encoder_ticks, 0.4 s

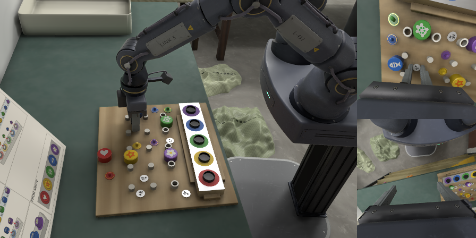R joints -14 6 28 107 -18 81 46, 312 -85 306, 0 0 -100, 0 100 0, 110. L joints -5 56 -9 75 -17 50 26, 578 198 22, 0 0 -100, -25 97 0, 20. Torso joints 528. Base. Camera 491 890 679, -4 -74 -67, -100 -2 7
1893,2122,2362,3268,1842,2972,2577,110,1990,2685,1947,2902,1856,2622,2338,20,528,0,0,2048

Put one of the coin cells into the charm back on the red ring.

1893,2121,2362,3268,1842,2972,2577,110,1980,2650,1940,2919,1866,2639,2363,17,528,0,0,2048
